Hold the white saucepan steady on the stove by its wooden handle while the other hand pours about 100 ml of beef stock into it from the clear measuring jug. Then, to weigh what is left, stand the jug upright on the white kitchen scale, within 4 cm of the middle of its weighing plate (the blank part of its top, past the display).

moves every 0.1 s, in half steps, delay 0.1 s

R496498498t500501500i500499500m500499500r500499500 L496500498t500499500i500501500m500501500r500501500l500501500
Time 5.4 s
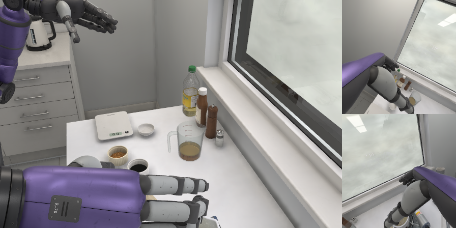C533 R492608357538558572591490459168t526482716i537682718m507683719r478684713l451681680e437626212 L423604567570551450438507421168t526518716i537318718m507317719r478316713l451319680e292678574

R497500503t500509501i500491501m500491500r500491500l500494504 L499502497t500491501i500509501m500509500r500509500l500507504
R495502507496498498500t500512501i500486501m500488500r500488500l500491505 L504506495500498500500t500488501i500514501m500512500r500512500l500508504
R494506515493494497500t500515501i500487500m500488500r500488500l500493504 L513516490500494500500t500492501i500513500m500512500r500512500
R493510521491492496500t500513500i500489500m500488500r500488500l501496502 L520526483499492497500t500494500i500504500m500505500r500505500l501504502
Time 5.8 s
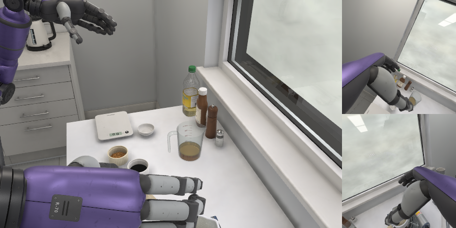C533 R492608358538559571591489461153t526492717i537670720m507673719r478673713l451674684e438626213 L424606566570551451439507421153t527508717i537330720m507327719r478326713l451328685e292678574

R494518530487490495500t500513500i500488500m500488500r500488500l501491504 L531538474499490497500t500495500i500502500m500505500r500505500l500501501
R490524539483486493500t500512500i500488500m500488500r500488500l500489504 L543548470498488499500m500501500
R487528547480482491500t500513500i500488500m500488500r500488500l500489504 L555556467496486498500t500494501i500505500m500502500
R486532548478482491500t500511500i500489500m500488500r500488500l500488502 L561562465497484497500t499500500i500501500m500502500
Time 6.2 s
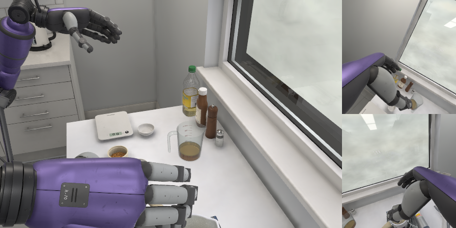C533 R490614365534566567594481471121t526509718i537655719m507658719r478658713l452659690e440626217 L433614562575550457447507416143t527502718i537334719m507332719r478333713l452332686e293683572

R485534550478482491500t500503500i500495500m500490500r500495500l499497500 L568564463497482497500i500499500
R483536551478480491500t500503500i500496500m500495500r500495500 L571560465497482497500t500502500m500501500
R482538549478480491500t500501500i500499500m500501500r500497500l500499500 L572560463496484498500t500501500
R480540546478480491500t500505500i500497500m500501500l500498500 L568560462498484499500
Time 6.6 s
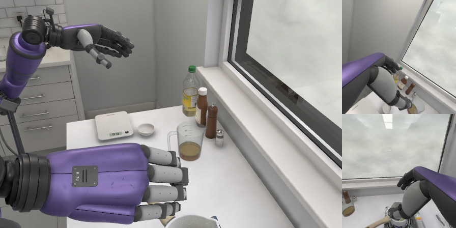C533 R488622375530576558595471489104t527516718i537646719m507647719r478649713l452652691e445625224 L449628555581548467459506409142t526502718i537334719m507334719r478333713l452332686e298689569

R476540546478480491500t500501500i500499500m500499500 L565562460499484497500
R476540546480480491500t500504500i500497500m500497500 L560566456497486497500
R474542546480480491500t500499500i500501500m500498500 L553570451497486497500
R475544544478480491500i500501500 L546574448496486498500
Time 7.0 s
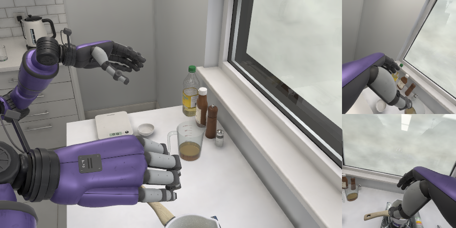C533 R483632385527583548593465509099t527520718i537644719m507646719r478647713l452650691e449624232 L463642547585547477471505404142t526502718i537334719m507334719r478333713l452332686e309697563

R475542544478480491500 L539578443496486498500
R477540544478480491500 L533580442496484498500e554560440
R478540547478480491500 L527582442496484498500e546558437
R477540549480480491500 L522582442496484498500e541558435
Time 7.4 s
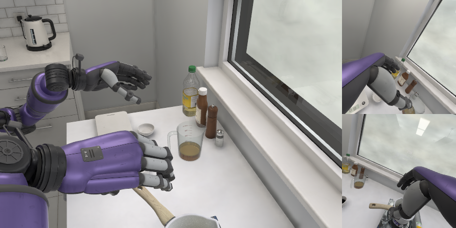C533 R479642394527589536588462529101t526518718i537645719m507646719r478647713l452650691e453623241 L472659536589544488485504401142t526502718i537334719m507334719r478333713l452332686e320709552

R477540549480480491500 L521584441496484500500e540556432
R477540549478480491500 L520584443496484500500e537554429
R480536548480480491500 L525584446496486500500e538550427
R480536546482482492500 L531584448497484501500e541546424
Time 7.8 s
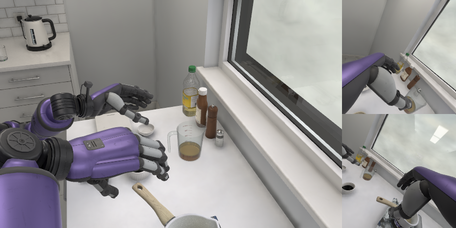C533 R476652403528593524580464548101t526518718i537645719m507646719r478647713l452650691e457621252 L476677524590543500499503400142t526503718i537334719m507334719r478333713l452332686e327722538

R484532539483486493500 L534576449497484501500e544538427
R485524531488488493500 L537566453496486498500e544530432
R487514521493490495500 L533554462496490500500
R491508511496494498500 L528544470496492500500
